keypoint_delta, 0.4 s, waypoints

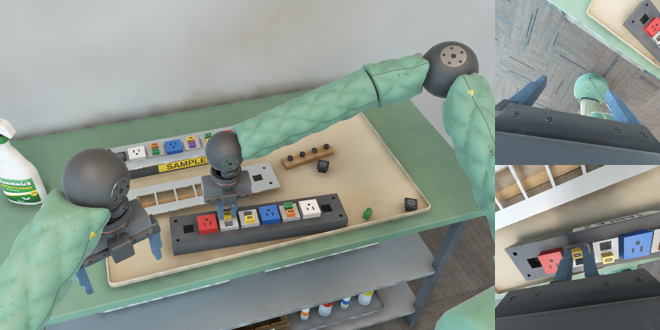R -41 935 781, 0 100 0, 98 0 19, 19. L -199 691 459, 0 100 0, 83 0 55, 110. Camera 1004, 1 70 71, 100 -1 0

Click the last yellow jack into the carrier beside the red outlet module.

R500502500486499498516499504 L500500500500501500500500500
